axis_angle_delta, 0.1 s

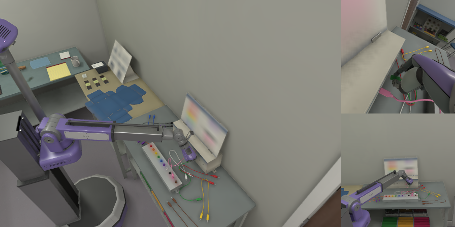R 842 -289 79, 23 23 -95, 21 -96 -18, 0, tips 16 40 122, 22 60 122, 7 33 70, -8 29 64, -17 31 56. Base. Camera 445 -1112 1392, 21 68 -70, 95 -32 -3

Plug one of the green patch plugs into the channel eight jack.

position: 0.8 0.4 0.0; rotation: 0.35 -0.52 0.78 0.2; thumb: 0.5 3.1 -1.8; index: 0.1 -3.5 -1.8; middle: 0.0 0.0 0.1; ring: -0.1 0.0 -0.1; little: 0.1 0.0 0.1
base: 0.0 0.0 0.0
